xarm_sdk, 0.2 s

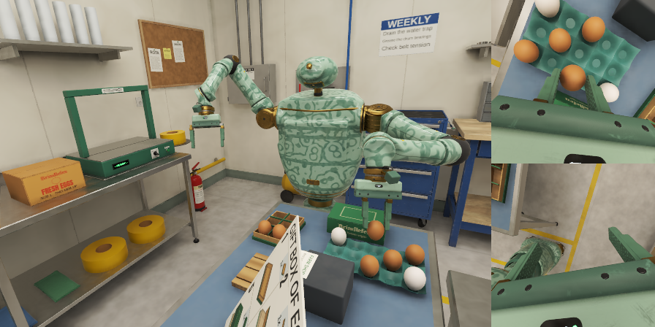R 436 -364 247, 30 15 -94, 43 -90 0, 110. L 572 278 97, 33 7 -94, 21 -98 0, 41. Base. Camera 1289 284 501, -83 -46 -31, -47 88 -6
right.set_servo_cartesian([435.8, -364.1, 246.7, -179.7, -19.5, 25.3])
right.set_gripper_position(850)
left.set_servo_cartesian([572.3, 277.9, 96.9, 179.9, -19.6, 11.9])
left.set_gripper_position(318)
base.move(0.0, 0.0, 0.0)

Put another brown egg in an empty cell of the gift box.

right.set_servo_cartesian([435.7, -364.3, 246.6, -179.7, -19.5, 25.3])
left.set_servo_cartesian([572.5, 270.3, 143.4, 179.9, -19.6, 5.9])
left.set_gripper_position(300)
base.move(0.0, -0.1, 0.0)
